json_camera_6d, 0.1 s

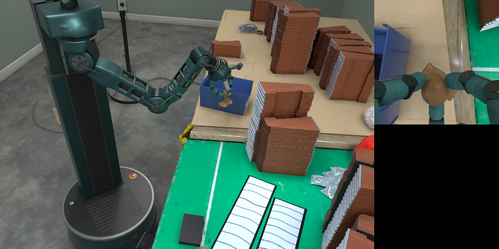R 174 -139 1374, 35 73 59, -63 65 -43, 26, tips 0 -22 152, 17 10 152, -18 11 152. Camera 1705, 2 -79 -61
{"arm": {"position": [0.174, -0.139, 1.374], "rotation": [0.698, 0.222, -0.680, -0.626, 0.650, -0.430], "gripper": 0.026, "thumb": [0.000, -0.022, 0.152], "index": [0.017, 0.010, 0.152], "middle": [-0.018, 0.011, 0.152]}}

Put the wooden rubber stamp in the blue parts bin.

{"arm": {"position": [0.175, -0.192, 1.399], "rotation": [0.754, 0.190, -0.629, -0.560, 0.686, -0.465], "gripper": 0.011, "thumb": [0.000, -0.014, 0.149], "index": [0.009, 0.005, 0.148], "middle": [-0.010, 0.004, 0.148]}}
